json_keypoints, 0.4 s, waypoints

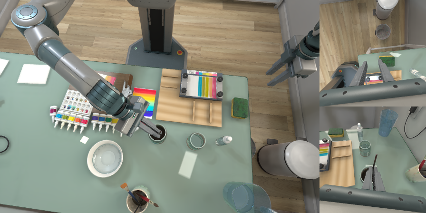R 762 117 137, 21 59 -78, 94 -34 0, 5. L 496 543 178, 0 0 -100, 100 4 0, 40. Base. Camera 863 145 770, -31 -5 -95, -12 99 -1
{"right": {"points": [736.4, 45.7, 230.5, 750.4, 120.9, 137.2, 773.5, 112.6, 137.3]}, "left": {"points": [496.0, 543.7, 297.7, 525.9, 544.4, 177.7, 466.0, 542.3, 177.8]}, "base": [0.0, 0.0, 0.000]}

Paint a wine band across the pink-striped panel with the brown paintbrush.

{"right": {"points": [717.5, 54.1, 229.1, 733.9, 128.3, 135.7, 752.8, 121.6, 135.8]}, "left": {"points": [496.1, 544.1, 297.4, 526.0, 544.8, 177.4, 466.0, 542.6, 177.5]}}
